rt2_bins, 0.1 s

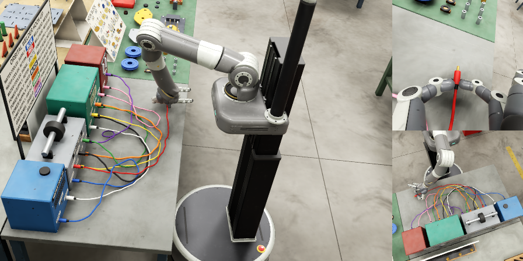R 331 -393 36, -3 -67 -74, -98 -12 14, 7, tips 0 -18 157, 30 124 158, 0 12 161, -30 125 156. Base. Camera 465 1417 1490, -13 -73 -67, -99 8 9

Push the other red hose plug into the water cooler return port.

0 133 139 142 120 127 136 255 128 128 128 128 128 128 128 128 128 128 128 128 128 128 128
